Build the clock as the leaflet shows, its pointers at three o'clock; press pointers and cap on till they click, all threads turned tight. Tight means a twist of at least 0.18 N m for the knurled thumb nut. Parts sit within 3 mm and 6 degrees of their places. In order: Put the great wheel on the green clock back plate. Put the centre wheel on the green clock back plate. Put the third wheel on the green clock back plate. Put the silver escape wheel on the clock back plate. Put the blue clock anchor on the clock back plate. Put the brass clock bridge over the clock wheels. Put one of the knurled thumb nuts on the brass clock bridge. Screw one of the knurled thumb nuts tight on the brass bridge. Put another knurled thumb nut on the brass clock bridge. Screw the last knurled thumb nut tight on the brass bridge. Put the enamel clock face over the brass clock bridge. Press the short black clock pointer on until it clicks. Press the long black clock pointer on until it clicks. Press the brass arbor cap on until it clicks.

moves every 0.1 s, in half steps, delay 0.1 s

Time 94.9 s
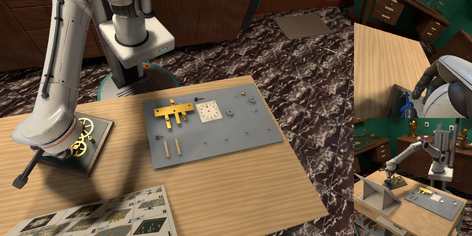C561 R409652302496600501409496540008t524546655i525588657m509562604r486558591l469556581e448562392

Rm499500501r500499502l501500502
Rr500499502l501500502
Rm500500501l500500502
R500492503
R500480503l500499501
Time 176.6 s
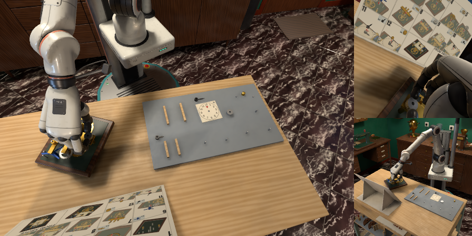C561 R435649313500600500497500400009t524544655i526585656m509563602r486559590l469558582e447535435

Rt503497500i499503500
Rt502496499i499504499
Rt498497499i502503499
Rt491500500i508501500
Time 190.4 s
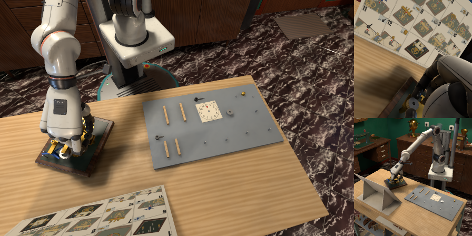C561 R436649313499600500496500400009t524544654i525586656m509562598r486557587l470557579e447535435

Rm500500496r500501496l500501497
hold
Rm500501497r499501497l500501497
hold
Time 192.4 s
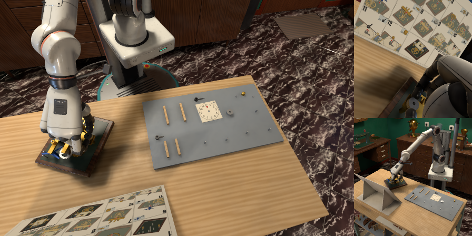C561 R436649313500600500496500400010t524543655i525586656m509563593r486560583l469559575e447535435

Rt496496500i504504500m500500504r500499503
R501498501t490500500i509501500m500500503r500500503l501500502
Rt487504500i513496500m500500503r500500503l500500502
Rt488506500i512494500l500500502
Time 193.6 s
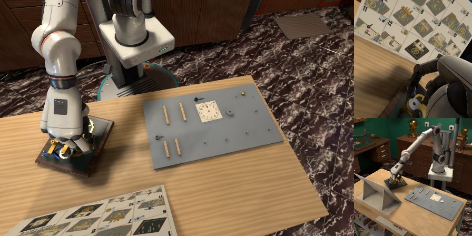C561 R436649313500600500496500400003t512548655i536582656m509563600r486559590l470558581e447535435

Rt508501498i494499498
Rt509502498i494499498
Rt509503498i495498498
Ri496497498l500500501
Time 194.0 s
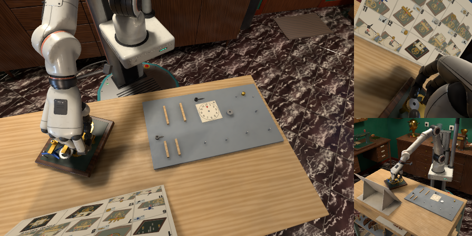C561 R436649313500600500496500400008t520545655i528585656m509563601r486559590l470558581e447535435

Rt504499500i497501500
Rt502497500i499503500
Rt501495500i500505500
Rt498496500i502504500
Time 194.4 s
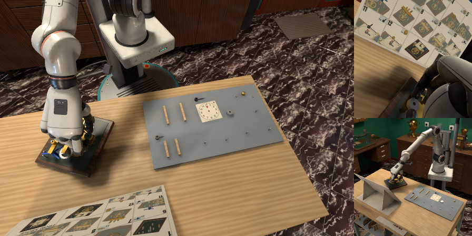C561 R436649313500600500496500400013t524541654i526588656m509563601r486559590l470558582e447535435

Rt493499500i507501500
Rt487503500i511497500
Rt486506500i512494500
Rt491506500i508494500
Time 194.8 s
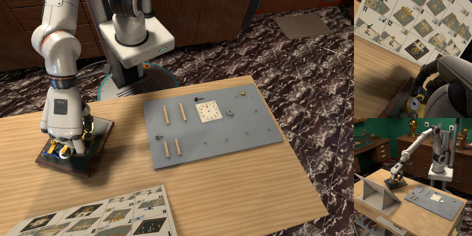C561 R436649313499600500496500400013t513542655i536588656m509563601r486559590l470558582e447535435

Rt498506499i502494499
Rt503507499i497494499
Rt505507499i495494498
Rt505504500
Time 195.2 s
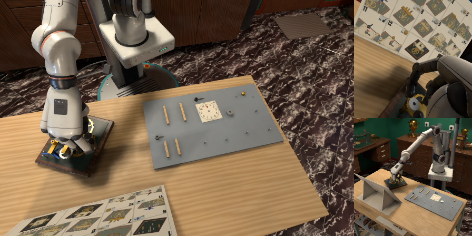C561 R436649313500600500496500400000t510550654i538580655m509563601r486559590l470558582e447535435

Rt505502500i497498499
Rt506501499i497499499
Rt507501499i496499499
Rt508501499i495499499
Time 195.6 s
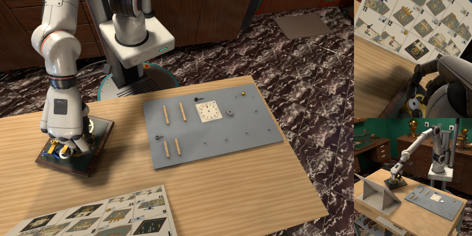C561 R436649313499600500496500400002t513549655i536582656m509563601r486559590l470558582e447535435

Rt509501498i494499498
Rt509502498i494498498
Rt508503498i495497498
Rt506504499
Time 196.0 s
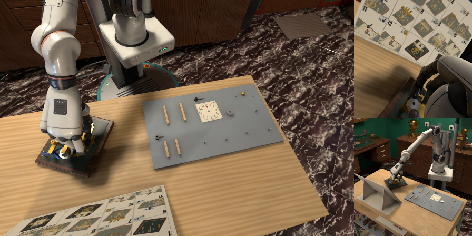C561 R436649313500600500496500400008t521545654i528585656m509563601r486559590l470558582e447535435

Rt503498500i498502500
Rt501495500i499505500
Rt500495500i500505500
Rt495497500i505503500
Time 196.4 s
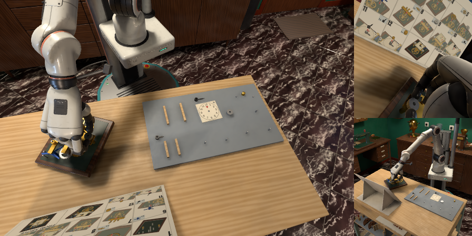C561 R436649313500600500496500400013t524541654i525588656m509563601r486559590l470558582e447535435

Rt489501500i510499500
Rt486505500i513496500
Rt489506500i511494500
Rt495506500i504494500
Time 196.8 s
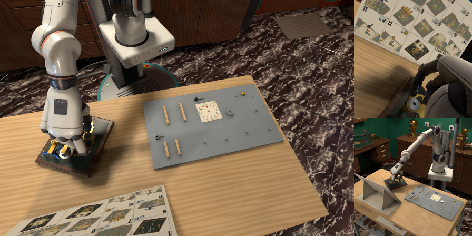C561 R436649313499600500496500400009t509544655i540586656m509563601r486559590l470558582e447535435

Rt501507499i498494499
Rt505507499i496493498
Rt505505499i496495498
Rt504503499i497497499
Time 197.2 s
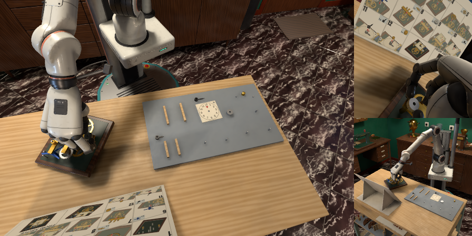C561 R436649313499600500496500400000t510550654i538580655m509563601r486559590l470558582e447535435

Rt505502499i497498499
Rt506501499i496499499
Rt508500499i495499499
Rt509501499i494499499
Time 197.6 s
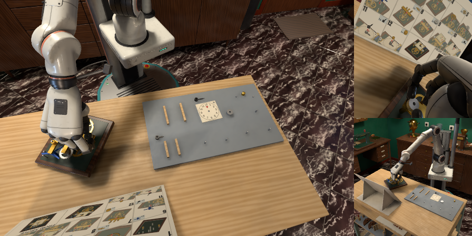C561 R436649313500600500496500400004t514547654i534582656m509563601r486559590l470558582e447535435

Rt509502498i494499498
Rt508503498i495498498
Rt507504498i496497498
Rt504499500i498501500
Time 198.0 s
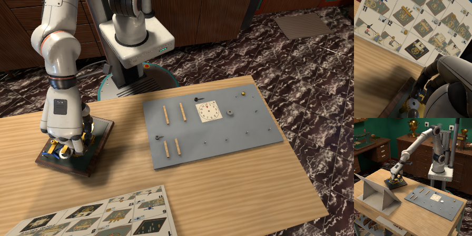C561 R436649313500600500496500400008t521545654i527585656m509563601r486559590l470558582e447535435

Rt502496500i499504500
Rt501495500i500505500
Rt497496500i502504500
Rt492499500i508501500
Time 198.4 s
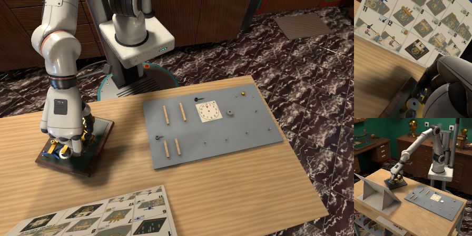C561 R436649313500600500496500400015t524540654i526590656m509563601r486559590l470558582e447535435

Rt487503500i513497500
Rt487506500i513494500
Rt492507500i506494500
Rt499507499i500494499
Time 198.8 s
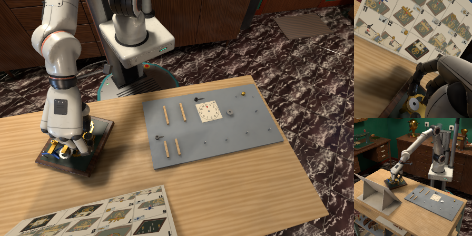C561 R436649313499600500496500400007t508545654i541585656m509563601r486559590l470558582e447535435

Rt504507499i496493498
Rt505506499i496494498
Rt504503500i497497499
Rt504502500i497498500
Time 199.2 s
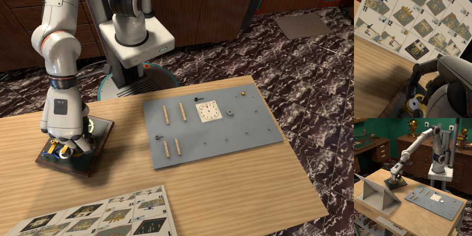C561 R436649313499600500496500400000t511550654i538580655m509563601r486559590l470558582e447535435

Rt505501499i496499499
Rt507501499i495499499
Rt509501499i495499499
Rt509501498i495499498
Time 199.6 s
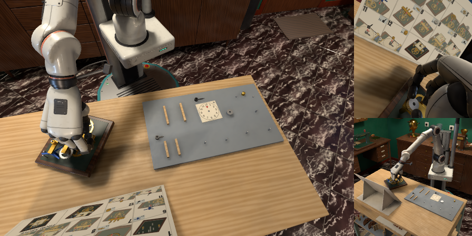C561 R436649313499600500496500400005t515547655i533583656m509563601r486559590l470558582e447535435

Rt509502498i495498498
Rt508503498i495497498
Ri497497499
Rt502497500i498503500
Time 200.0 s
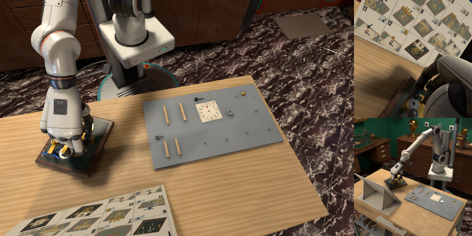C561 R436649313500600500496500400008t523545654i526585656m509563601r486559590l470558582e447535435

Rt501495500i500506500
Rt499495500i501505500
Rt494498500i506502500
Rt489502500i511498500
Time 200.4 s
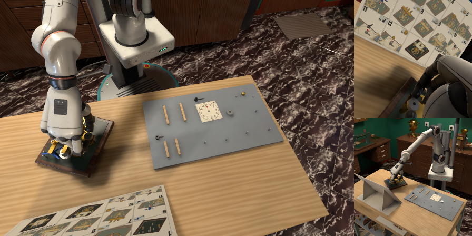C561 R436649313500600500496500400016t523540654i526590656m509563601r486559590l470558582e447535435

Rt486505500i513495500
Rt490506500i509494500
Rt497506500i503494500
Rt502507500i497494499
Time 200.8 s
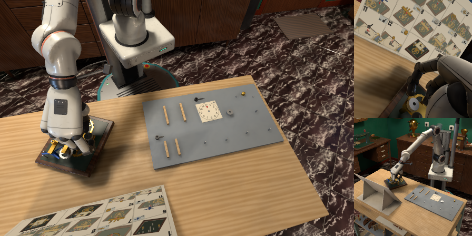C561 R436649313499600500496500400007t508545654i541585656m509563601r486559590l470558582e447535435

Rt504507499i495493498
Rt505504500
Rt505502499i498498499
Rt505502499i497499499
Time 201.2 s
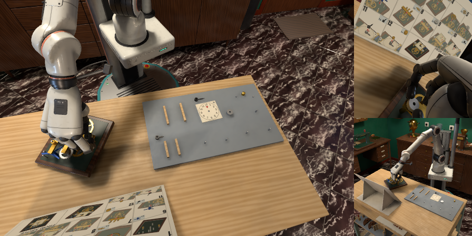C561 R436649313499600500496500400000t511550655i538580656m509563601r486559590l470558582e447535435

Rt506501499i495499499
Rt507501499i494499499
Rt508501498i494499498
R500500503t509502498i495498498
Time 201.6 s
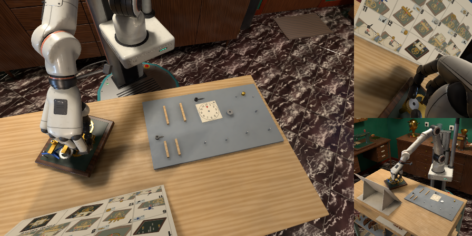C561 R436649313500600500496500400005t515547655i532583656m509563601r486559590l470558582e447535435

Rt508503498i495498498
Rt507504499
Rt503498500i498502500
Rt502495500i500504500
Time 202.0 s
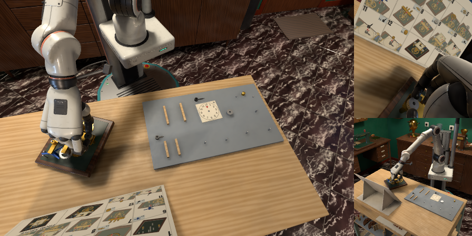C561 R436649313500600500496500400009t523544655i525586656m509563601r486559590l470558582e447535435

Rt500495500i500505500
Rt496497500i503503500
Rt491500500i509500500
Rt487504500i513496500
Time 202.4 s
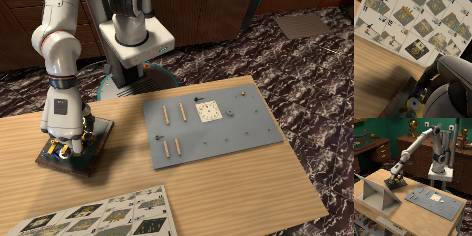C561 R436649313500600500496500400015t519540655i530590656m509563601r486559590l470558582e447535435

Rt488506500i512494500
Rt493506500i505494500
Rt500506499i499494499
Rt504507499i496493499
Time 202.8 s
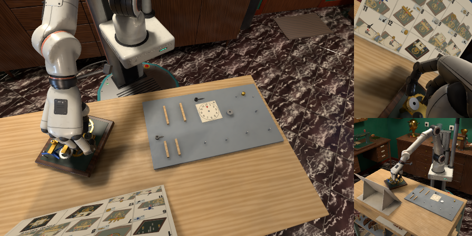C561 R436649313499600500496500400006t508546655i541584656m509563601r486559590l470558582e447535435

Rt505506500i496495499
Rt504503500
Rt505502499i497498498
Rt506501499i496499499
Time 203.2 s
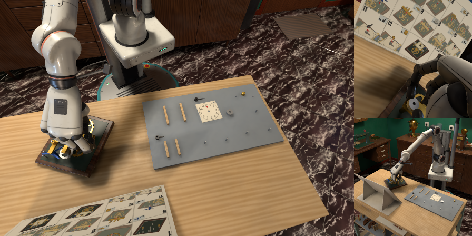C561 R436649313499600500496500400001t511550655i537581656m509563601r486559590l470558582e447535435

Rt507500499i495499499
Rt508500499i494499499
Rt508501498i494498498
Rt508502498i495498498
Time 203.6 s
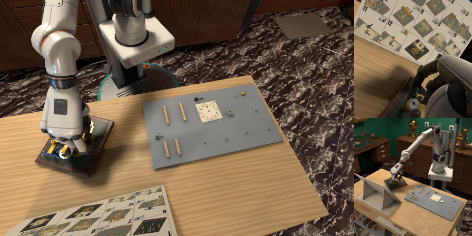C561 R436649313499600500496500400007t518546655i530584656m509563601r486559590l470558582e447535435

Rt507503498i496497498
Rt504499500i497501500
Rt502496500i498503500
Rt501494500i500505500
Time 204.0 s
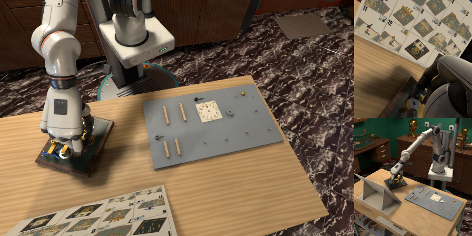C561 R436649313500600500496500400009t523544654i525586656m509563601r486559590l470558582e447535435

Rt498496500i502504500
Rt493499500i507501500
Rt488503500i512497500
Rt487506500i513494500
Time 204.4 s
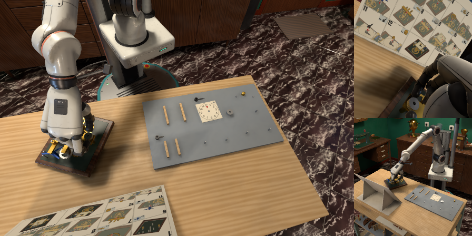C561 R436649313500600500496500400015t519540654i531590656m509563601r486559590l470558582e447535435

Rt491506500i508494499
Rt498506500i502494499
Rt503507500i497494499
Rt505507499i495494499
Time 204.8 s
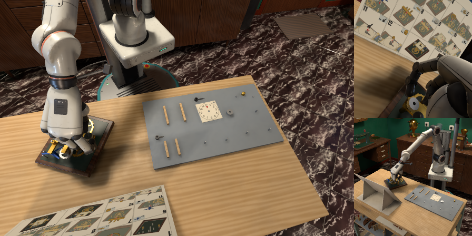C561 R436649313500600500496500400002t509549654i540581655m509563601r486559590l470558582e447535435

Rt504504499
Rt504502499i497498499
Rt505501499i496498498
Rt507501499i496499498
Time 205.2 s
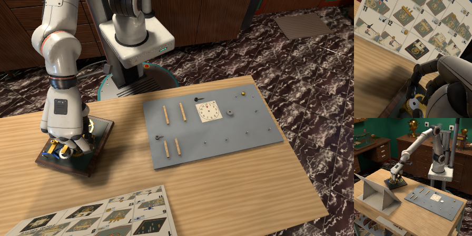C561 R436649313499600500496500400001t511550654i537581656m509563601r486559590l470558582e447535435

Rt508501499i495499499
Rt508501499i494499499
Rt509502498i494498498
Rt508502498i495497498
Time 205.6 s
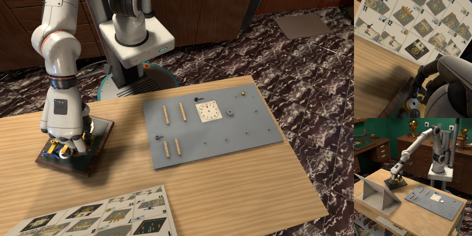C561 R436649313500600500496500400007t519546655i529585656m509563601r486559590l470558582e447535435

Rt507503498
Rt503498500i498502500
Rt501495500i499505500
Rt499495500i500505500
